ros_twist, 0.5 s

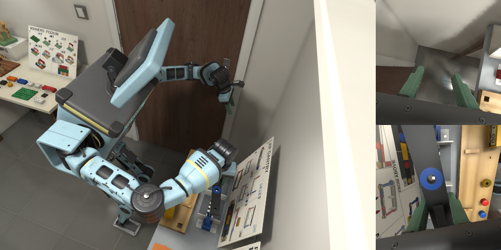R 563 -75 169, 0 -1 -100, -98 -18 0, 35. L 526 343 213, 41 8 -91, 1 -100 -8, 52. Base. Camera 581 -594 1030, -20 66 -73, 94 33 4

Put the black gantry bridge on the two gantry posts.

right_twist: {linear: {x: 0.017, y: -0.002, z: 0.000}, angular: {x: 0.00, y: -0.01, z: -0.31}}
right_gripper: {position: 0.025}
left_twist: {linear: {x: 0.000, y: 0.000, z: 0.000}, angular: {x: 0.00, y: 0.00, z: 0.00}}
left_gripper: {position: 0.052}
cmd_vel: {linear: {x: 0.000, y: 0.000}, angular: {z: 0.000}}
